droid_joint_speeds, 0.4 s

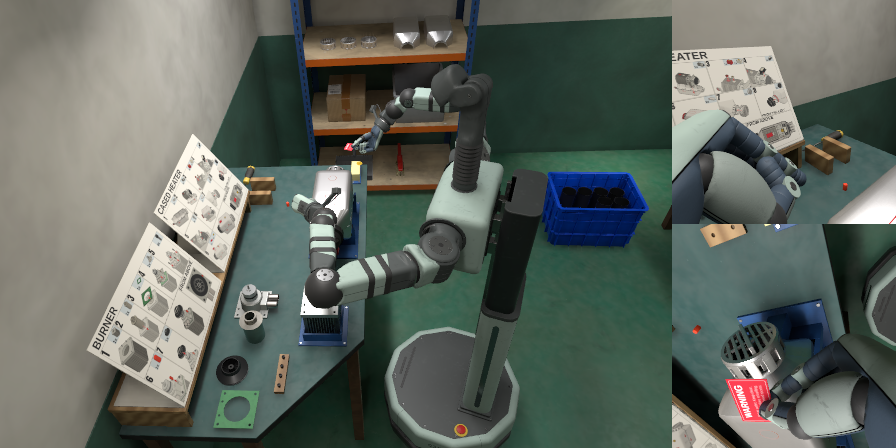R joints 145 83 34 96 42 -36 81, 515 -366 1015, 73 68 -5, -19 13 -97, 0, tips 12 36 104, 14 45 106, 5 37 58, -8 35 52. L joints 103 51 79 124 21 29 -16, 519 20 1065, 18 -78 -60, -97 -5 -22, 0, tips 18 -37 68, 14 -41 105, 5 -37 62, -8 -34 55. Torso joints 717. Base. Camera -80 1054 2060, 32 -66 -68, -92 -38 -7

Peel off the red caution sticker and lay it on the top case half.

[-0.05, -0.23, 0.23, 0.68, -0.27, 0.44, 1.13, 1.00, 0.000, 0.000, 0.000, 0.000, 0.000, 0.000, 0.000, 0.000, 0.000, 0.000, 0.000, 0.000, 0.00, 0.00, 0.00, 0.00, 0.00, 0.00, 0.00, 1.00, 0.000, 0.000, 0.000, 0.000, 0.000, 0.000, 0.000, 0.000, 0.000, 0.000, 0.000, 0.000, 0.000, 0.000, 0.000, 0.000]
